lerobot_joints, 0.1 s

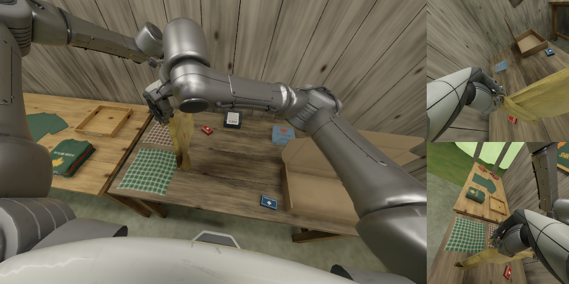R joints 80 14 -55 122 60 -88 51, 433 208 429, 0 0 -100, 43 90 0, 0, tips 19 53 130, 27 62 136, 5 58 134, -12 54 132. L joints 104 60 -126 78 -12 45 98, 690 207 360, 0 0 -100, -25 97 0, 0, tips 19 -54 130, 29 -60 135, 7 -57 134, -11 -54 131. Torso joints 841. Base. Head 9 52. Camera 132 14 733, 61 9 -79, 15 -99 0
{"right_j1.pos": 80.2, "right_j2.pos": 13.6, "right_j3.pos": -55.2, "right_j4.pos": 121.6, "right_j5.pos": 60.0, "right_j6.pos": -88.0, "right_j7.pos": 50.6, "right_grip.pos": 0, "right_thumb_x.pos": 19.2, "right_thumb_y.pos": 52.8, "right_thumb_z.pos": 130.3, "right_index_x.pos": 26.9, "right_index_y.pos": 61.6, "right_index_z.pos": 135.9, "right_middle_x.pos": 5.5, "right_middle_y.pos": 58.2, "right_middle_z.pos": 134.2, "right_ring_x.pos": -11.6, "right_ring_y.pos": 54.2, "right_ring_z.pos": 131.6, "left_j1.pos": 104.3, "left_j2.pos": 60.1, "left_j3.pos": -126.0, "left_j4.pos": 78.3, "left_j5.pos": -12.3, "left_j6.pos": 45.4, "left_j7.pos": 97.6, "left_grip.pos": 0, "left_thumb_x.pos": 19.4, "left_thumb_y.pos": -53.9, "left_thumb_z.pos": 130.1, "left_index_x.pos": 29.1, "left_index_y.pos": -59.7, "left_index_z.pos": 135.2, "left_middle_x.pos": 6.7, "left_middle_y.pos": -57.5, "left_middle_z.pos": 134.0, "left_ring_x.pos": -11.5, "left_ring_y.pos": -54.5, "left_ring_z.pos": 131.4, "t1.pos": 841.3, "forward.pos": 0.0, "left.pos": 0.0, "turn_left.pos": 0.0, "pan.pos": 8.6, "tilt.pos": 51.6}

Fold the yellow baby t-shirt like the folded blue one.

{"right_j1.pos": 79.6, "right_j2.pos": 14.3, "right_j3.pos": -55.3, "right_j4.pos": 122.7, "right_j5.pos": 59.7, "right_j6.pos": -88.4, "right_j7.pos": 51.1, "right_grip.pos": 0, "right_thumb_x.pos": 22.1, "right_thumb_y.pos": 78.9, "right_thumb_z.pos": 114.5, "right_index_x.pos": 21.2, "right_index_y.pos": 38.0, "right_index_z.pos": 125.0, "right_middle_x.pos": 5.5, "right_middle_y.pos": 48.8, "right_middle_z.pos": 129.0, "right_ring_x.pos": -11.6, "right_ring_y.pos": 54.2, "right_ring_z.pos": 131.6, "left_j1.pos": 104.2, "left_j2.pos": 59.4, "left_j3.pos": -125.9, "left_j4.pos": 78.4, "left_j5.pos": -12.2, "left_j6.pos": 44.8, "left_j7.pos": 98.0, "left_grip.pos": 0, "left_thumb_x.pos": 22.4, "left_thumb_y.pos": -79.9, "left_thumb_z.pos": 114.2, "left_index_x.pos": 20.8, "left_index_y.pos": -38.7, "left_index_z.pos": 125.3, "left_middle_x.pos": 5.9, "left_middle_y.pos": -47.8, "left_middle_z.pos": 129.1, "left_ring_x.pos": -11.5, "left_ring_y.pos": -55.3, "left_ring_z.pos": 131.4, "t1.pos": 841.3, "forward.pos": 0.1, "left.pos": -0.1, "turn_left.pos": 0.0, "pan.pos": 8.6, "tilt.pos": 51.6}
